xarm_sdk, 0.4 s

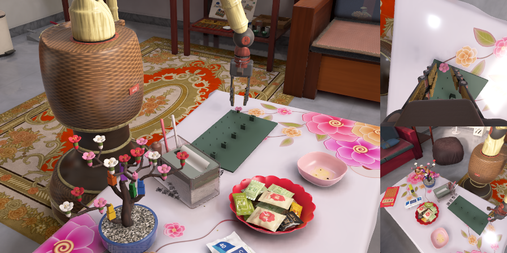R 507 326 67, -1 -1 -100, 94 35 -1, 39. Base. Camera 1082 -1112 855, -42 75 -51, 87 49 -1
arm.set_servo_cartesian([506.6, 325.8, 67.5, -179.2, 0.4, 110.6])
arm.set_gripper_position(249)
base.move(0.0, 0.0, 0.0)

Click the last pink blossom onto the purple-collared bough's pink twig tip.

arm.set_servo_cartesian([507.5, 324.7, 65.7, -179.5, -0.1, 110.6])
base.move(-0.1, 0.1, 0.0)
